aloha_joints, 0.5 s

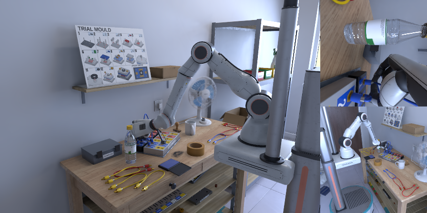R joints -18 44 114 23 -45 -54, 738 155 70, 64 -42 -64, 58 81 5, 0, tips 22 55 154, 27 77 156, 9 64 89, -14 60 80, -31 59 72. Torso joints 554. Base. Camera -311 1085 641, 65 -71 -25, -74 -67 0
[-0.316, 0.763, 1.983, 0.405, -0.793, -0.938, 0.00, 0.022, 0.055, 0.154, 0.027, 0.077, 0.156, 0.009, 0.064, 0.089, -0.014, 0.060, 0.080, -0.031, 0.059, 0.072, 0.554, 0.000, 0.000, 0.000]

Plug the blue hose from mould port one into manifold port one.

[-0.318, 0.756, 1.989, 0.405, -0.788, -0.945, 0.00, 0.024, 0.050, 0.154, 0.026, 0.082, 0.155, 0.009, 0.061, 0.099, -0.013, 0.056, 0.085, -0.030, 0.056, 0.080, 0.555, 0.000, 0.000, 0.000]
